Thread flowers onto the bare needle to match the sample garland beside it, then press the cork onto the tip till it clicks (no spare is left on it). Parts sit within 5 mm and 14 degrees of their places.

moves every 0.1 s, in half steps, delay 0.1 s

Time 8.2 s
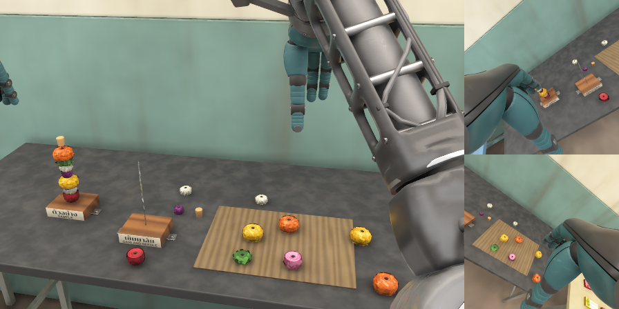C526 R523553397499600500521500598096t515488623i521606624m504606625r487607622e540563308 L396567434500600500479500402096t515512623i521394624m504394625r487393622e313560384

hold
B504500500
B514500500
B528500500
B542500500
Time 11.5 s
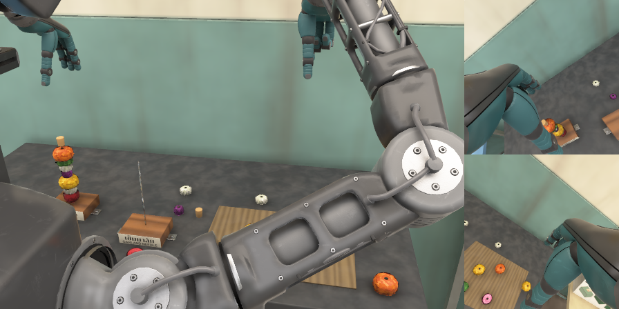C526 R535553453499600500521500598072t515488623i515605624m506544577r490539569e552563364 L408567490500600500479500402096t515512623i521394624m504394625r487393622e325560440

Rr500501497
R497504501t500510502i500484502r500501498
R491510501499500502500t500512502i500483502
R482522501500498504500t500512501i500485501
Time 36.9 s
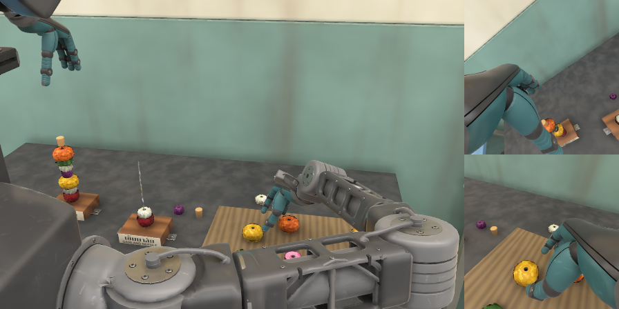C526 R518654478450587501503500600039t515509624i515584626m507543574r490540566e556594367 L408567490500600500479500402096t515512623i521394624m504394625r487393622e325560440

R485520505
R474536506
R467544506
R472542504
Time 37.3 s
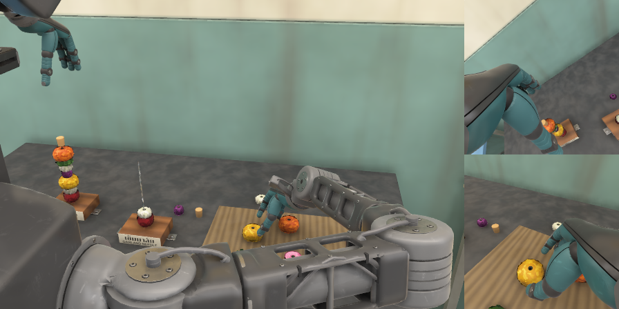C526 R514660479450587501504500600039t515509624i515584626m507543574r490540566e556596369 L408567490500600500479500402096t515512623i521394624m504394625r487393622e325560440

R484532502
R496518500
hold
hold
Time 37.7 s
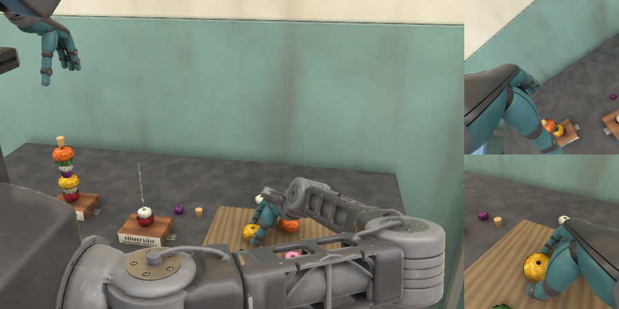C526 R512664480450587501504500600039t515509624i515584626m507543574r490540566e555597371 L408567490500600500479500402096t515512623i521394624m504394625r487393622e325560440

R500500500t499506500i500495500
R500502500t499512500i500489500
Rt500511500i501489500
Rt500510500i500488500
Rt501500500i501497500
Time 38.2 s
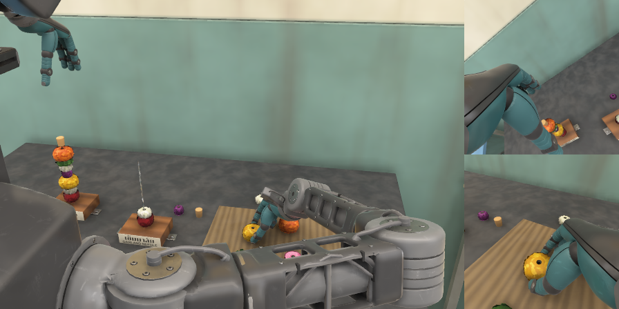C526 R512664480450587502504500600028t515517625i515576626m507543574r490540566e555597371 L408567490500600500479500402096t515512623i521394624m504394625r487393622e325560440

Rt501504499i501493498m500500498r500500498
R500492500t500506499i501493498m500500497r500500497
R497482501t500510499i501491499m500500497
R495460502i500492499m500500497r500500497
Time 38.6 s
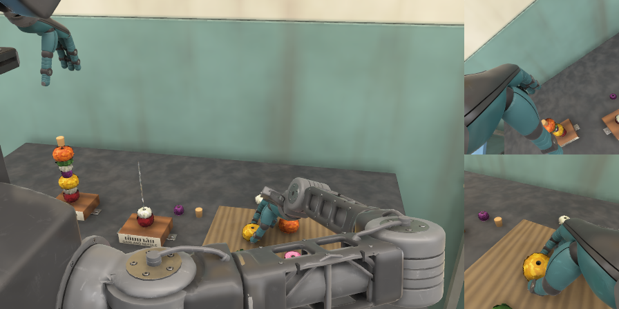C526 R512663480450587502504500600028t515516624i515575625m507544571r490540563e555597370 L408567490500600500479500402096t515512623i521394624m504394625r487393622e325560440

R488446502m500500497r500500497e503478493
R478436501t500508499m500500497e503470499
R466436503m500500497r500500497
R453440504
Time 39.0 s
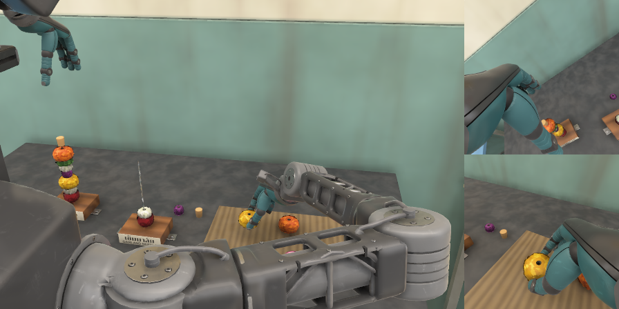C526 R508651480450587502504500600027t515517625i514575625m507544568r490540560e555592370 L408567490500600500479500402096t515512623i521394624m504394625r487393622e325560440

R443440506m500500497r500501498
R439442507
R436440508
R439440507m500501499r500501499
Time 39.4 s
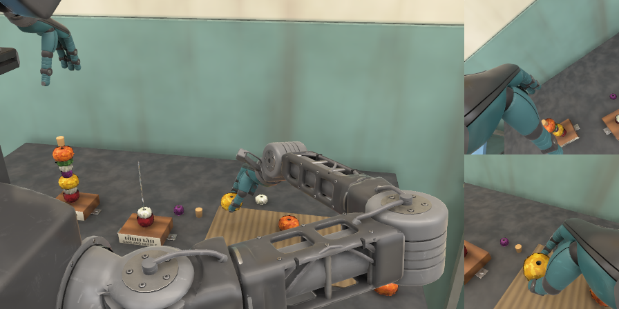C526 R496639481450587502504500600027t515517625i514575625m507544565r490541558e554588373 L408567490500600500479500402096t515512623i521394624m504394625r487393622e325560440

R439442507
R439444507e486468527
R439442507e486470527
R439442507e484470528
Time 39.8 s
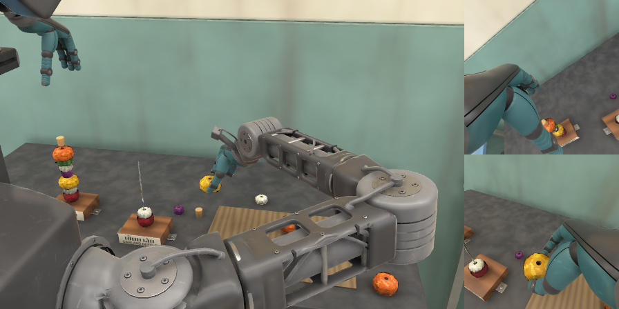C526 R484628483450587502504500600028t515517625i514575625m507545564r490542557e552582378 L408567490500600500479500402096t515512623i521394624m504394625r487393622e325560440

R437442506
R437442506
R439442507
R437452506
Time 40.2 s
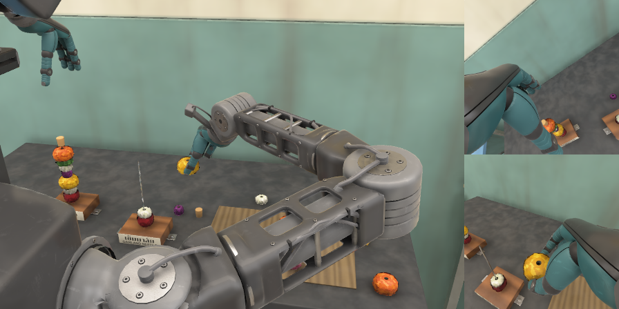C526 R471616484450587501504500600028t515517625i514575625m507545564r490542557e548577385 L408567490500600500479500402096t515512623i521394624m504394625r487393622e325560440

R435462505
R433474504e473474532
R438484504e475476528
R454496502
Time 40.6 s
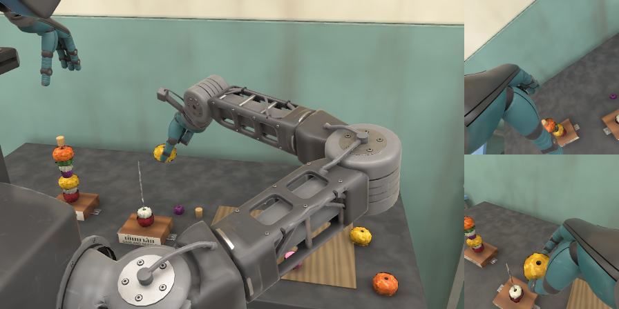C526 R458610485450587501504500600028t515517625i514575625m507545564r490542557e542572391 L408567490500600500479500402096t515512623i521394624m504394625r487393622e325560440

R470500500
R487500501
hold
hold
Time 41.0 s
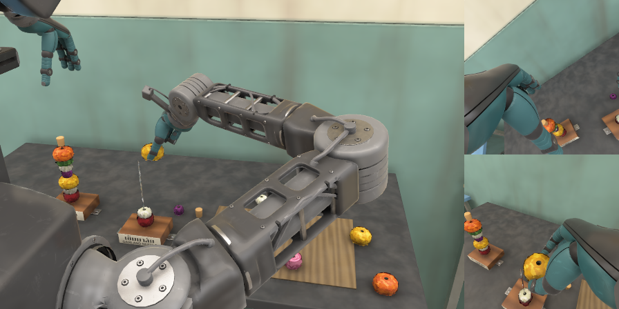C526 R454610485450587501504500600028t515517625i514575625m507545564r490542557e540571394 L408567490500600500479500402096t515512623i521394624m504394625r487393622e325560440

hold
R489500500
R478500501
R464502502
R460504503
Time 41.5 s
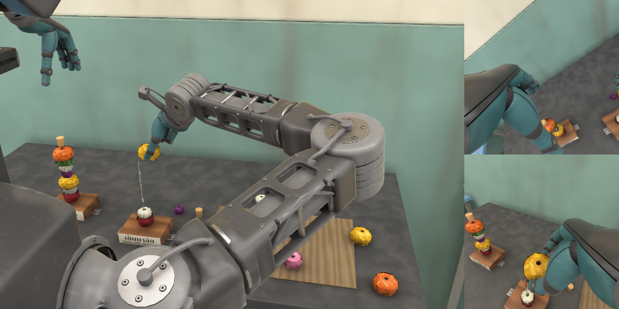C526 R452610485450586501504500600028t515517625i514575625m507545564r490542557e540571395 L408567490500600500479500402096t515512623i521394624m504394625r487393622e325560440

R464506502
R476508501t499508499i502492499
R489510500
R496514498
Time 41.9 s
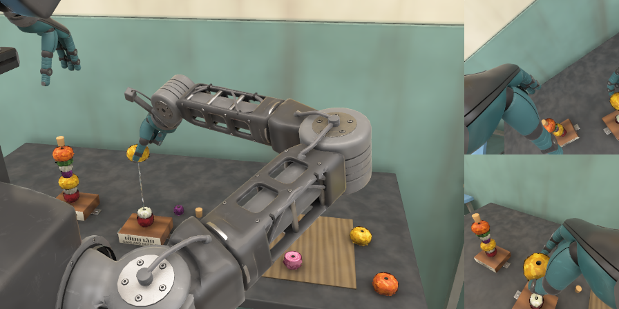C526 R445612486450586501504500600028t514517625i515575625m507545564r490542557e536571399 L408567490500600500479500402096t515512623i521394624m504394625r487393622e325560440

R500518500
R500522500e500502500
R500532500e499504502
R500542500
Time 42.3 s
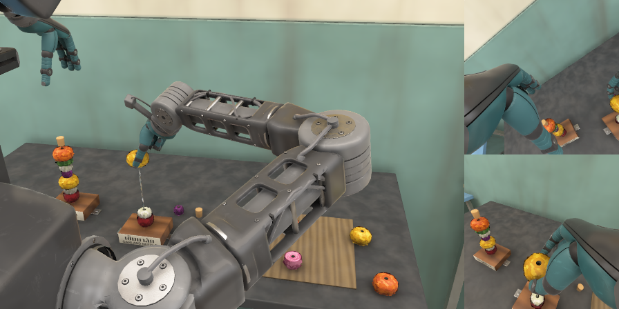C526 R445616486450586501504500600028t514517625i516575626m507545564r490542557e536571399 L408567490500600500479500402096t515512623i521394624m504394625r487393622e325560440

R500560500
R500578500
R500596500e500538511
R500600500t501508499i500492499e497538512
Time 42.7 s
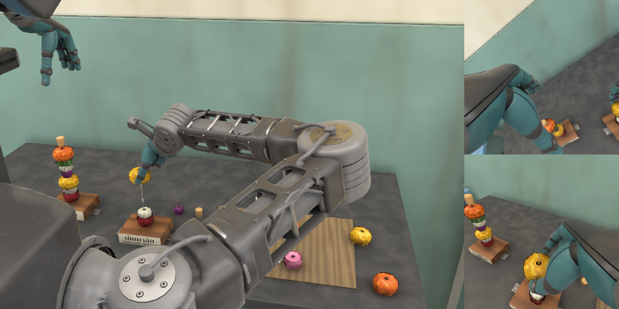C526 R445631486450587501504501600028t514517625i516575626m507545564r490542557e536578401 L408567490500600500479500402096t515512623i521394624m504394625r487393622e325560440

R500584500
R500558500
R500534500
R502520501
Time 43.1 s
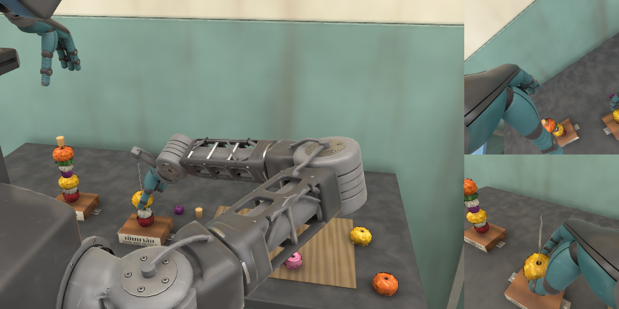C526 R445644486450586501504500600028t514517625i515575626m507545564r490542557e536583402 L408567490500600500479500402096t515512623i521394624m504394625r487393622e325560440

R502514501
R500510500
hold
R500502500
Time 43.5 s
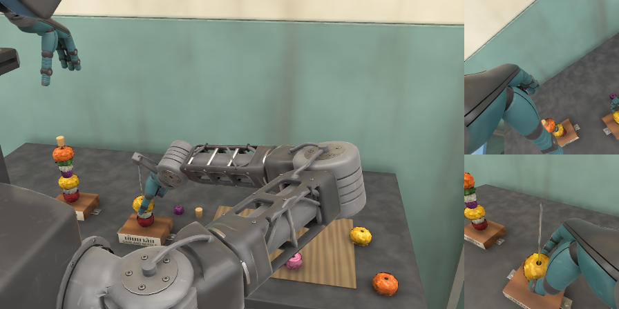C526 R445646486450586502504500600028t514517625i515575626m507545564r490542557e536585402 L408567490500600500479500402096t515512623i521394624m504394625r487393622e325560440

hold
hold
R502500501t501504500i501496500
R503500499t499500500i500499500
R504500500t500498500i500502500
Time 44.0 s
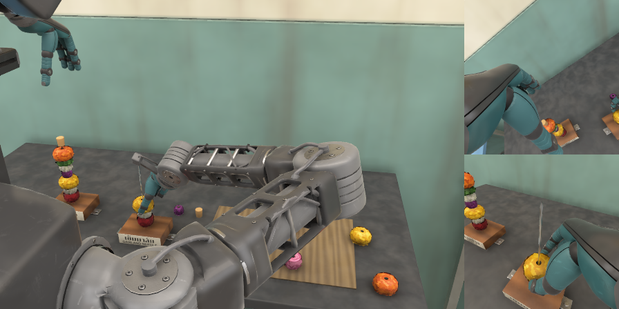C526 R445646486450587502504500600029t515516625i515575626m507545564r490542557e536585402 L408567490500600500479500402096t515512623i521394624m504394625r487393622e325560440

R504498500t500496500i500504500
R511494500t500493500i500508500m500499503r500499502
R520488500t500495500i500506500m500499506r500499505
R536480502t500498500m500499507r500499505
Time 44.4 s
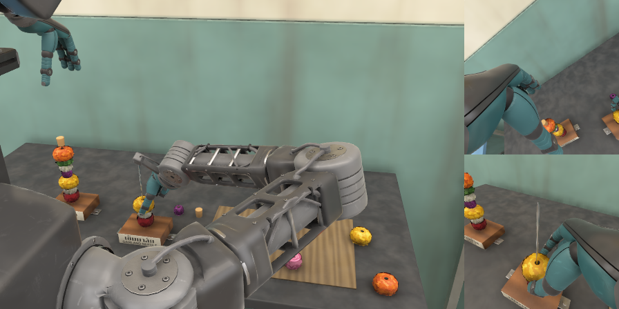C526 R447646486450587502504500600036t514511625i515581626m507544566r490541558e537584401 L408567490500600500479500402096t515512623i521394624m504394625r487393622e325560440

R552476507500498500500m500500506r500499506e522482473
R560484523500490500500m500500504
R561500541500482500500
R553516559500476500500m500500502r500500501
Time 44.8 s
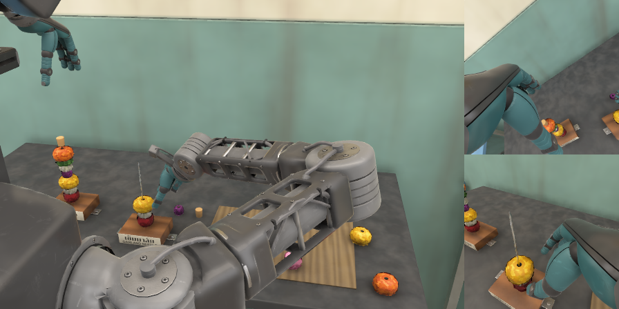C526 R457642488450587499500500600038t515510625i515583626m507543573r490540565e540583397 L408567490500600500479500402096t515512623i521394624m504394625r487393622e325560440

R547524570501474498500r500500501
R542530574501472498500
R541532572500472500500
R534534562502474501500
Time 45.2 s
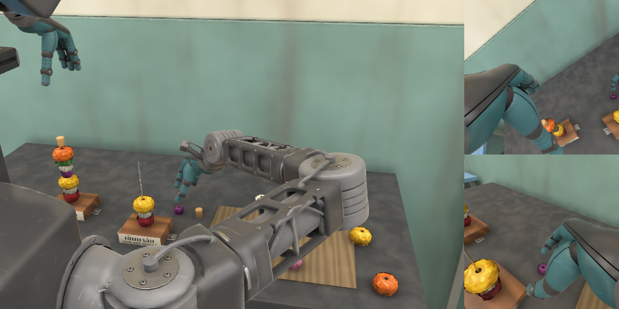C526 R467647502451587490482501598038t515510625i515583626m507543574r490540566e534594404 L408567490500600500479500402096t515512623i521394624m504394625r487393622e325560440

R523536549502478501500
R508532527503486499500
R496526509
hold
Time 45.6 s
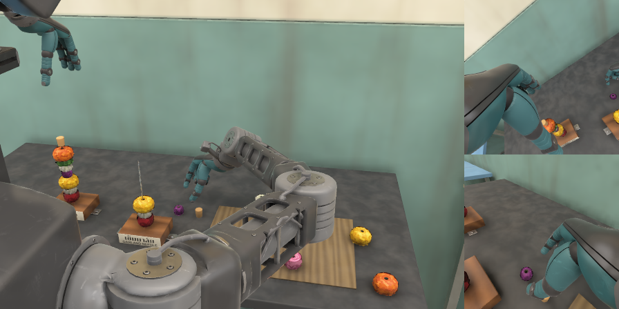C526 R470654510452586484469500595038t515510625i515583626m507543574r490540566e527601409 L408567490500600500479500402096t515512623i521394624m504394625r487393622e325560440

R498506499
hold
hold
hold
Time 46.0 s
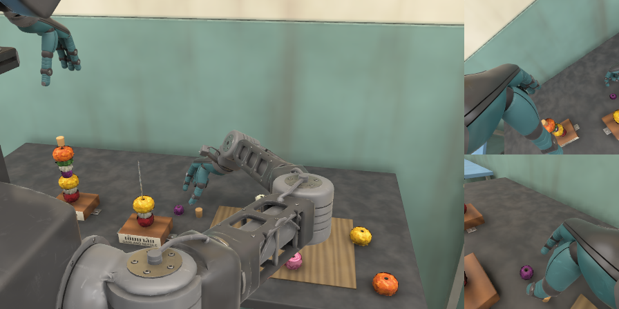C526 R470655510452587485469500595038t515510625i515583626m507543574r490540566e527602409 L408567490500600500479500402096t515512623i521394624m504394625r487393622e325560440

R494510500t500511500i500489500
R485520500t500503500i500497500m500500499e492500508
R472536499t500502500i500497500m499500500
R466544499t500503500i500496500
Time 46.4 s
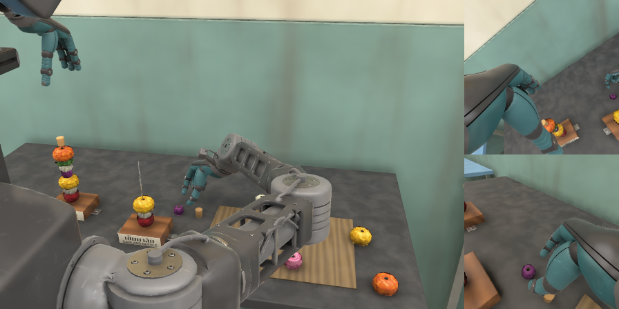C526 R468658510452587485469500595029t515516625i515577626m507543574r490540566e527602410 L408567490500600500479500402096t515512623i521394624m504394625r487393622e325560440

R473546497t500504500
R484536496
R496518498t500502499i500496499
R500506500t500502500i500499500
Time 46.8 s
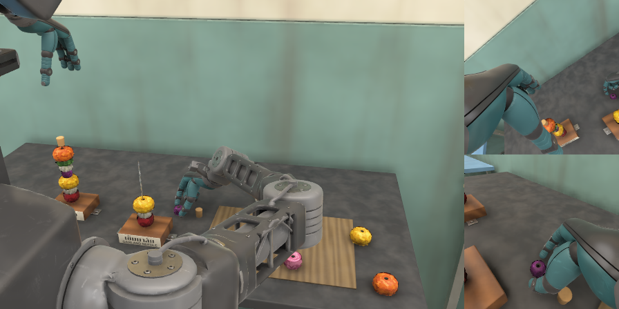C526 R463666509452587485469500595024t515519625i515573626m506543574r490540566e524606411 L408567490500600500479500402096t515512623i521394624m504394625r487393622e325560440

Rt500502500i500499500
hold
hold
R500502500t500512500i500487500
R498504499t500513500
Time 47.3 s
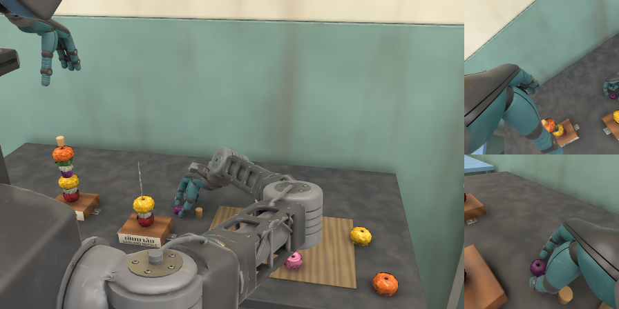C526 R463666509452587485469500595022t515521625i515573626m506543574r490540566e524606411 L408567490500600500479500402096t515512623i521394624m504394625r487393622e325560440

R498504499t500513500i500487500
Rt500501499i500496499
Rt501505498i502491497m501500499r500500499
Rt501507497i502490496m501500497r500500497
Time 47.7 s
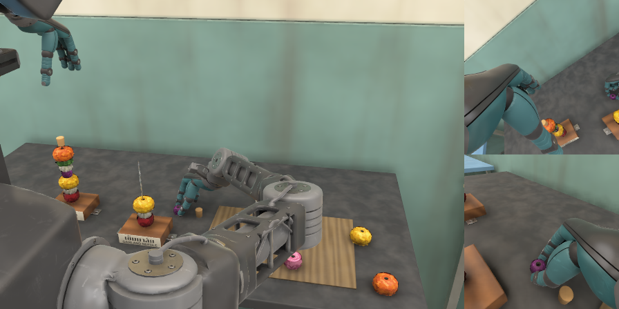C526 R463666509452587485469500595011t515527625i515563626m506543574r490540566e524606411 L408567490500600500479500402096t515512623i521394624m504394625r487393622e325560440

R500494500t501511497i501490497
R500480500t501510498i501491498m500500497r500500497
R501458498m500500497r500500497
R501440492
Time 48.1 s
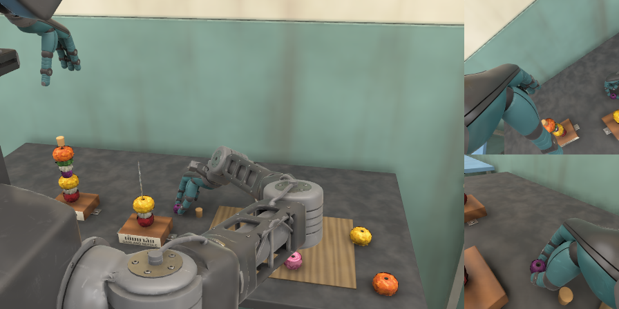C526 R463663509453587485469500595010t515528625i515563626m507544570r490540562e525604411 L408567490500600500479500402096t515512623i521394624m504394625r487393622e325560440

R501428483500506500500m500500497r500500497e530448485
R502424475500512500500
R502422468499516502500m500500497r500501498
R503424462497516501500
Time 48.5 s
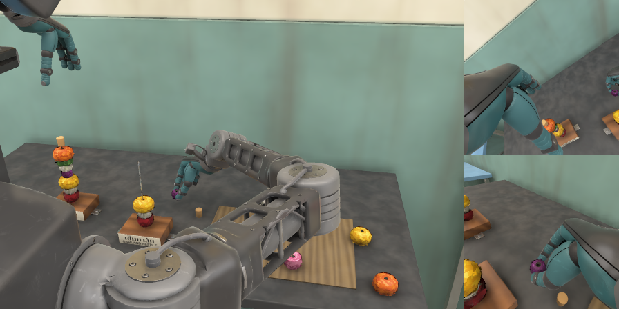C526 R463648505451587488476500597010t515528625i516563626m507544567r490540559e532594406 L408567490500600500479500402096t515512623i521394624m504394625r487393622e325560440

R502422460500516500500
R503422458500516500500m500501498r500501499
R503422458500516500500e530440460
R503422458498516499500e522438464
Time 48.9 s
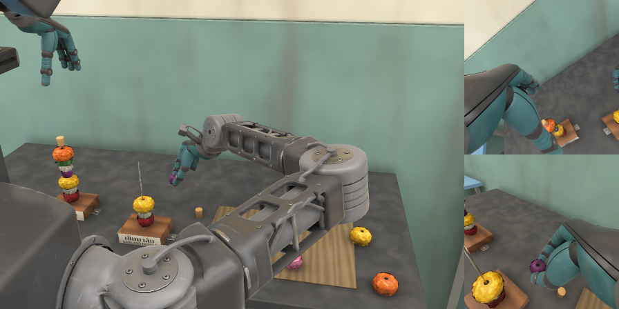C526 R464632496450587494487500599011t515528625i516563626m507545565r490542558e539582399 L408567490500600500479500402096t515512623i521394624m504394625r487393622e325560440

R500420459500516500500
R500424459499516502500
R494430463499516502500
R485438468498514499500
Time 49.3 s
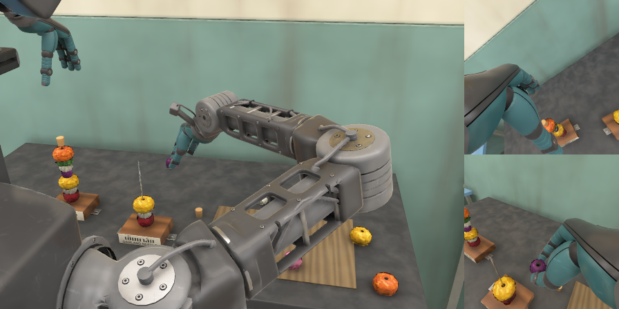C526 R464619489450586499497499600011t515528625i516563626m507545565r490542558e542574393 L408567490500600500479500402096t515512623i521394624m504394625r487393622e325560440

R467454475498510499500
R454470485e483468508
R455488494
R468496498500500500500
